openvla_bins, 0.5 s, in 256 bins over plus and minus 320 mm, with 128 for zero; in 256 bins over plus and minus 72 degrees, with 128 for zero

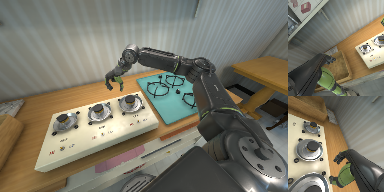R -160 -42 546, -1 73 69, -97 -17 17, 47, tips 15 16 124, 23 78 125, 6 78 125, -10 40 66, -21 39 59. L -479 82 16, 0 73 68, 52 58 -62, 96, tips 15 12 123, 21 -106 124, 4 -106 125, -13 -107 122, -28 -104 102. Base. Head -32 43. Camera 1359, 0 -73 -68

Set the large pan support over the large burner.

176 106 154 127 133 131 125 128 128 128 128 128 128 128 128 128 128 128 128 128 128 128 128 128 128 128 128 128 255 128 128 128 128 128 128 128 128 128 128 128 128 128 128 128 128 128 128 128 128
